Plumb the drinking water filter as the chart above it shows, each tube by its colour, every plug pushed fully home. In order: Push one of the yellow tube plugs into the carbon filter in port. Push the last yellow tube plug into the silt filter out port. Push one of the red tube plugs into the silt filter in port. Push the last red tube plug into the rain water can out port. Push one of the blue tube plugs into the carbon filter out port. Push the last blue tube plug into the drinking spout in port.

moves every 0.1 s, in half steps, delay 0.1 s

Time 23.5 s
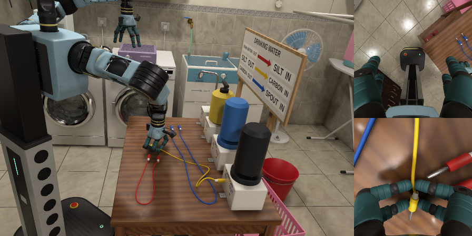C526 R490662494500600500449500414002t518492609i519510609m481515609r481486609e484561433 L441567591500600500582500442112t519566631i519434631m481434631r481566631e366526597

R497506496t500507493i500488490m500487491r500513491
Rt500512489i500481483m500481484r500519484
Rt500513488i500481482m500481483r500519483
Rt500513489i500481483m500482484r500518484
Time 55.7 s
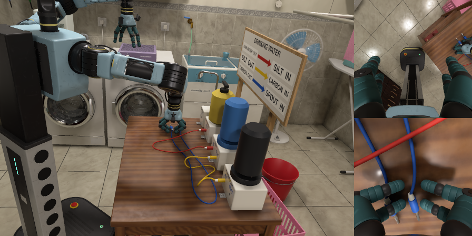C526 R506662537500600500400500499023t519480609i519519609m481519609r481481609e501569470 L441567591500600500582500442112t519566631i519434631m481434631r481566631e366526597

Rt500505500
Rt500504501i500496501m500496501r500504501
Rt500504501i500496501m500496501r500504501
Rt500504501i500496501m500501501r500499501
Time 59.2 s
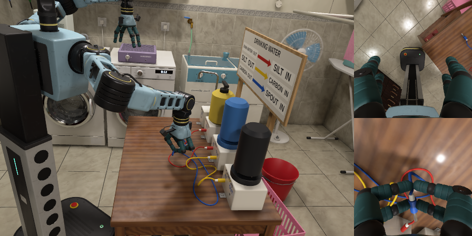C526 R513645467500600501441499581000t519493607i519508608m481511607r481488607e461564417 L441567591500600500582500442112t519566631i519434631m481434631r481566631e366526597

R540516340498562500500e461510487
R547520343498562498500e481510494
R555526347498560498500e504518502 Le500498498
R563528363498554498500e529522512
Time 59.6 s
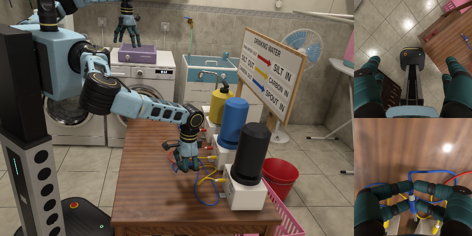C526 R520647442500600501471499596000t519493607i519508608m481511607r481488607e453566414 L441567591500600500582500442112t519566631i519434631m481434631r481566631e366527597

R569530381498548498500e546526518 Le500494498
R567528415498536498500
R559524447496524498500
R544514473
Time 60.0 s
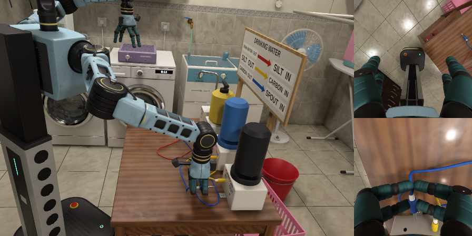C526 R530652422500600501499499600000t519493607i519508608m481511607r481488607e458569416 L441567591500600500582500442112t519566631i519434631m481434631r481566631e366526597

hold
hold
R502500498
hold
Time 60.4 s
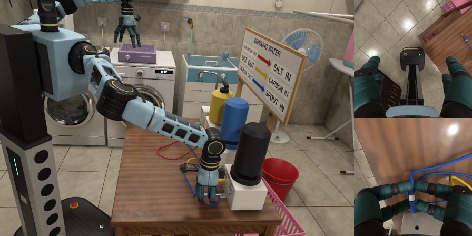C526 R535654419501600500504500600000t519493607i519508608m481511607r481488607e463571418 L442567591500600500582500442112t519566631i519434631m481434631r481566631e366526597

hold
hold
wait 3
R492496499500498500500
R490494499502496500500
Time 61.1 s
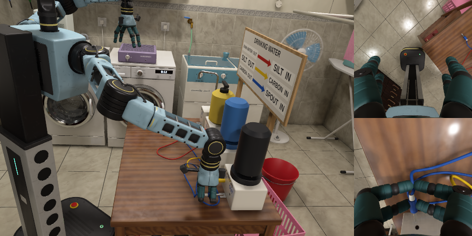C526 R536655419501600499504501600000t519493607i519508608m481511607r481488607e464571418 L441567591500600500582500442112t519566631i519434631m481434631r481566631e366526597

R504494500
R522496501
R534498502
R536498504
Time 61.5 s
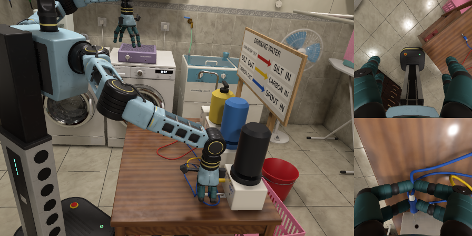C526 R536654419501600500502500600000t519493607i519508608m481511607r481488607e464571419 L441567591500600500582500442112t519566631i519434631m481434631r481566631e366526597

R532498504
R528498503
R526498501
R528496503
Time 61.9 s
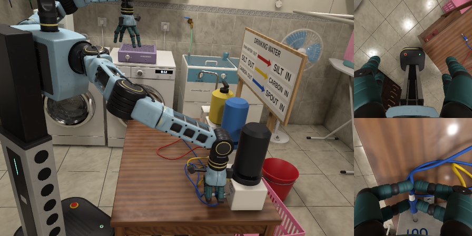C526 R542654419501600501502499600000t519493607i519508608m481511607r481488607e470571422 L442567591500600500582500442112t519566631i519434631m481434631r481566631e366526597

R528498503
R532498504
R532500504
R534498504
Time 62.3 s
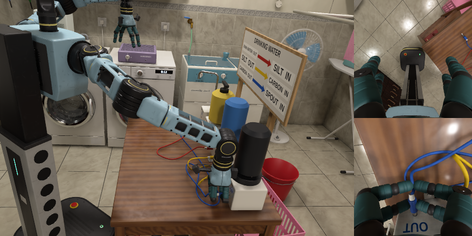C526 R546654419501600500502500600000t519493607i519508608m481511607r481488607e474572425 L441567591500600500582500442112t519566631i519434631m481434631r481566631e366526597

R532500502
hold
hold
R512500501
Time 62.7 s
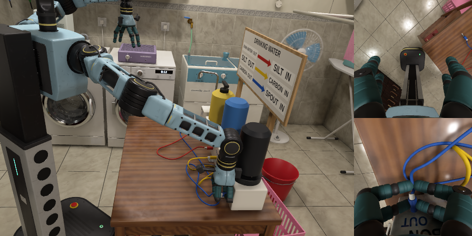C526 R549654420501600500502500600000t519493607i519508608m481511607r481489607e477572428 L441567591500600500582500442112t519566631i519434631m481434631r481566631e366526597

R512500501500500500500
hold
hold
hold
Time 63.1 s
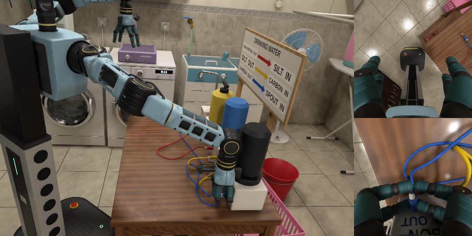C526 R549654420502600500501500600000t519493607i519508608m481511607r481489607e477572428 L440566591500600500582500442112t519566631i519434631m481434631r481566631e366526597

R510500501
R506498501r500517486
R504498500t500506494i500488489m500488490r500512490
R500498500t500496499i500501497m500499498r500501498e498506498
Rt500488502i500510501m500507502r500493502
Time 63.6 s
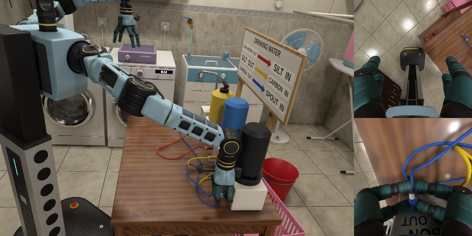C526 R549654420502600500501500600000t519493607i519508608m481511607r481489607e477572427 L441567591500600500582500442112t519566631i519434631m481434631r481566631e366526597

Rt500487503i500512502m500508502r500492502
Rt500490502i500512502m500509502r500492502
Rt500497501i500506501r500496501
Ri500501500m500506501
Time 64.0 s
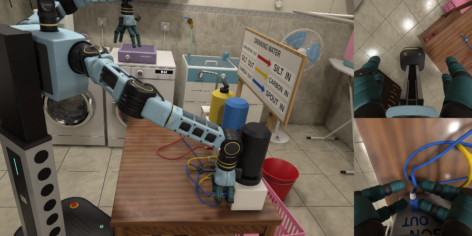C526 R549654419502600500501500600022t519480609i519519609m481517609r481482609e476572427 L442567591500600500582500442112t519566631i519434631m481434631r481566631e366526597

Rt500501500i500499500
R496494503
R484482502
R464468502
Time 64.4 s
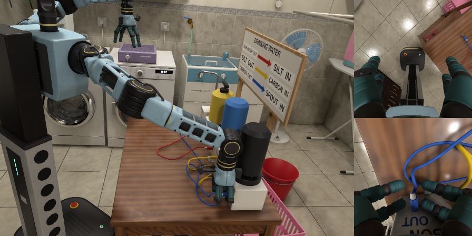C526 R549654419502600500501500600023t519480609i519520609m481521609r481480609e476572427 L441567591500600500582500442112t519566631i519434631m481434631r481566631e366526597

R428454499500500502500m500501500
R397448506500494500500m500498500e397478437
R385454538500480500500m500497500e394480443
R388466579500464500500e407476456
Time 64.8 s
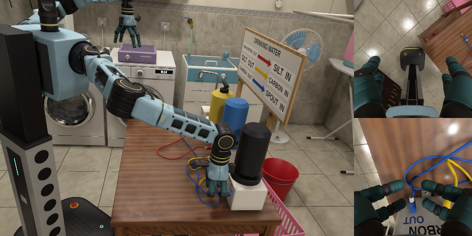C526 R541649420501600500501500600023t519480609i519520609m481523609r481480609e466570420 L442567591500600500582500442112t519566631i519434631m481434631r481566631e366526597

R405480619500450502500e444484477
R424488646502440504500e479486491
R442494662502434504500e510490503
R453496668502430504500e535496512
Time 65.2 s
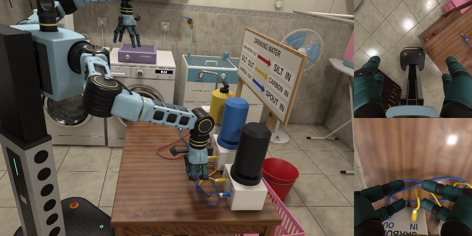C526 R526644435502600499478501598023t519480609i519520609m481520609r481480609e454567414 L441566591500600500582500442112t519566631i519434631m481434631r481566631e366526597

R461496671502426502500
R467496673502424502500
R473498674502422502500
R477498674502422502500e600502558
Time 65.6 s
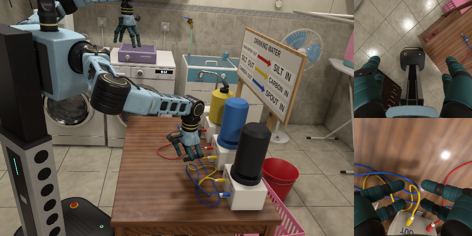C526 R520644461501600499443501582023t519480609i519520609m481520609r481480609e461566417 L441567591500600500582500442112t519566631i519434631m481434631r481566631e366526597

R481500675502422502500e606506573
R485500673502422500500e608506588
R489502674502422500500
R493504672502422500500
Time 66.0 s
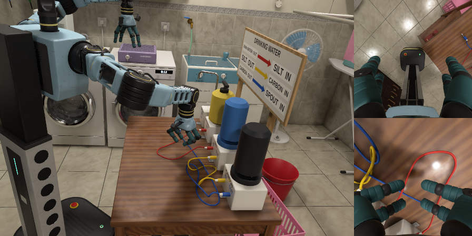C526 R517644488500600499415500552023t519480609i519520609m481520609r481480609e478566427 L442567591500600500582500442112t519566631i519434631m481434631r481566631e366526597

R495508673502422500500
R497514673502422500500
R498522667502426500500
R498528653502434500500e555500648
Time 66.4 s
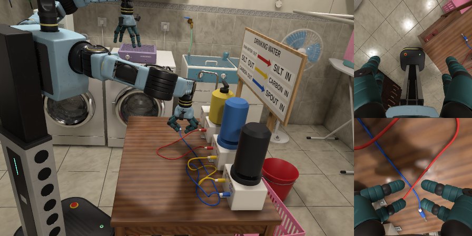C526 R517646515499600499401500513023t519480609i519520609m481520609r481480609e494566447 L441567591500600500582500442112t519566631i519434631m481434631r481566631e366526597

R497532625502448498500
R497532592502462498500
R495524556
hold
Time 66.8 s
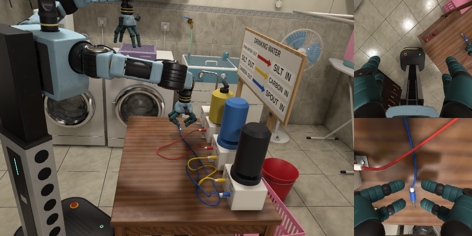C526 R517651536499600499402499481023t519480609i519520609m481520609r481480609e501566468 L442567591500600500582500442112t519566631i519434631m481434631r481566631e366526597

hold
hold
hold
R498500500500500498500
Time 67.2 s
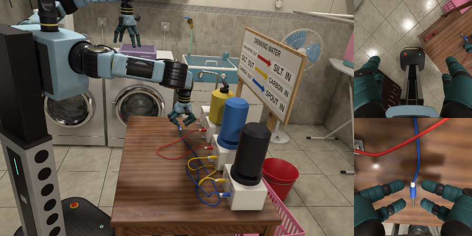C526 R517653539499600499403499477023t519480609i519520609m481520609r481480609e501567471 L441567591500600500582500442112t519566631i519434631m481434631r481566631e366526597

hold
hold
R496504498500510500500
R497514496500520500500
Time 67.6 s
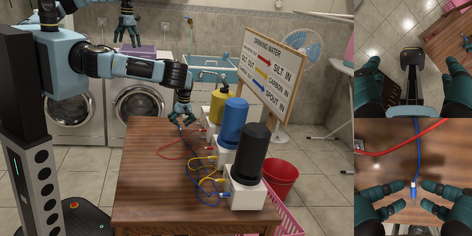C526 R517653540500600499403500477023t519480609i519520609m481520609r481480609e501567471 L441567591500600500582500442112t519566631i519434631m481434631r481566631e366526597

R495526495500528500500
R495538495502528498500
R494544497502522498500
R494544497
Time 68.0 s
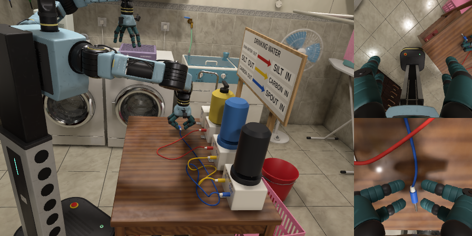C526 R517657539500600500400500491023t519480609i519520609m481520609r481480609e501568472 L441567591500600500582500442112t519566631i519434631m481434631r481566631e366526597

R496532500
R498518498500504500500
R498506500
Rt500505500i500495500m500495500r500505500
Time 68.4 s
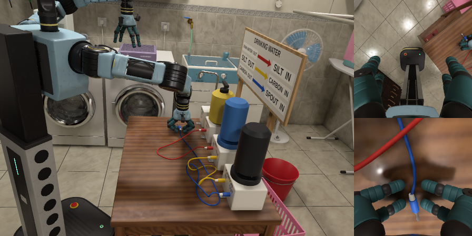C526 R517662539500600500400500495023t519481609i519520609m481520609r481480609e501570473 L441567591500600500582500442112t519566631i519434631m481434631r481566631e366526597

hold
Rt500505500
Rt500504501i500496501m500496501r500504501
Rt500504501i500496501m500496501r500504501
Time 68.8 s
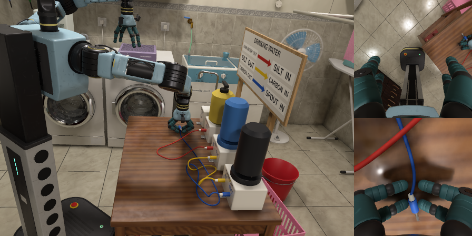C526 R517662539500600500400500495012t519486608i519515608m481515608r481485608e501570474 L441567591500600500582500442112t519566631i519434631m481434631r481566631e366526597

Rt500504501i500496501m500501501r500502501
Rt500505500i500495500r500499500
Rt500505500i500495500
Rt500505500i500495500
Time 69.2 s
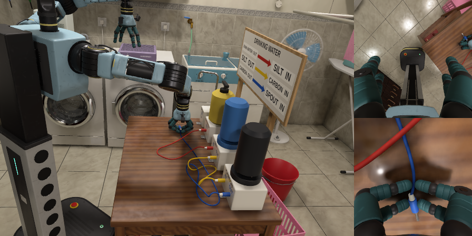C526 R517662539500600500400500495002t519492609i519510608m481514608r481486608e501570474 L441567591500600500582500442112t519566631i519434631m481434631r481566631e366526597

Rt500505501
Rt500502498i500496497m500496498r500504498
Rt500507494i500488491m500487492r500513492
Rt500511489i500482483m500481484r500519485
